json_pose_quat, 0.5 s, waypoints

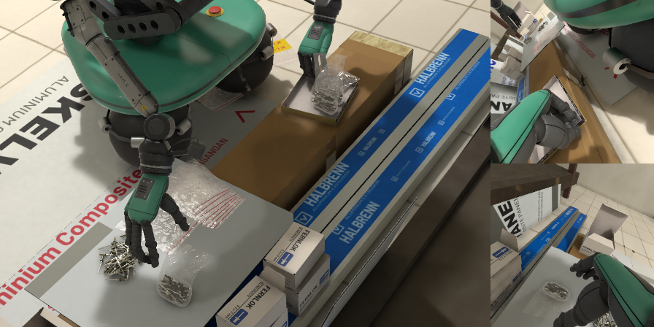R 464 -515 225, 30 1 -95, 0 -100 -1, 83, tips 14 -4 125, 22 95 127, 4 92 126, -13 94 123, -29 95 107. L 338 210 120, 8 6 -100, -3 100 6, 0, tips 16 -40 124, 21 -53 125, 4 -51 125, -13 -49 121, -28 -49 110. Camera 1145 -1104 1255, -46 56 -69, 81 58 -6
{"right": {"position": [0.464, -0.515, 0.225], "rotation": [0.004, -0.988, -0.001, -0.153], "gripper": 0.083, "thumb": [0.014, -0.004, 0.125], "index": [0.022, 0.095, 0.127], "middle": [0.004, 0.092, 0.126], "ring": [-0.013, 0.094, 0.123], "little": [-0.029, 0.095, 0.107]}, "left": {"position": [0.338, 0.210, 0.120], "rotation": [0.038, -0.013, 0.999, 0.029], "gripper": 0.000, "thumb": [0.016, -0.040, 0.124], "index": [0.021, -0.053, 0.125], "middle": [0.004, -0.051, 0.125], "ring": [-0.013, -0.049, 0.121], "little": [-0.028, -0.049, 0.110]}}

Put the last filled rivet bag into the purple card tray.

{"right": {"position": [0.457, -0.501, 0.210], "rotation": [-0.004, -0.988, 0.002, -0.156], "gripper": 0.090, "thumb": [0.015, -0.005, 0.124], "index": [0.022, 0.103, 0.125], "middle": [0.004, 0.099, 0.125], "ring": [-0.013, 0.099, 0.122], "little": [-0.028, 0.099, 0.105]}, "left": {"thumb": [0.016, -0.054, 0.119], "index": [0.021, -0.045, 0.122], "middle": [0.004, -0.047, 0.123]}}
